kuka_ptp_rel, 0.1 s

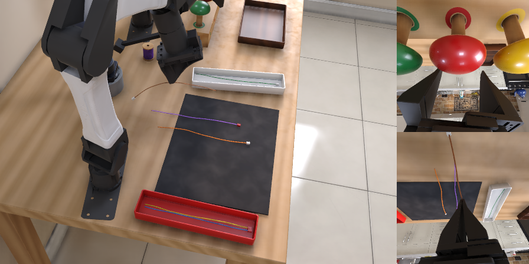R joints 64 -6 113 64 106 58, 182 -71 101, 31 2 -95, -8 100 -1, 2. L joints -1 -34 137 39 86 -18, 305 307 106, 62 -5 -78, 27 95 15, 75. Camera 248 -843 794, 1 66 -75, 100 5 5

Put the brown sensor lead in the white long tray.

R: PTP_REL {A1 0.00, A2 -0.01, A3 -0.16, A4 0.13, A5 0.00, A6 0.00}
R: GRIP(1.8)
